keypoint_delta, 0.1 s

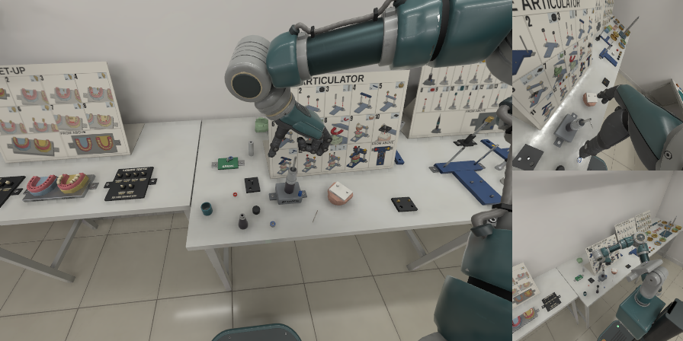R 94 327 348, 0 100 0, 99 0 14, 96, tips 15 -12 123, 23 105 125, 5 100 126, -10 40 66, -22 39 60. Base. Head -6 49. Camera 518, 0 75 66, 100 0 0

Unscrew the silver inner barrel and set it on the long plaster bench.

R500500500t500500500i500501500m501506499r500500500l500500500 B500500500
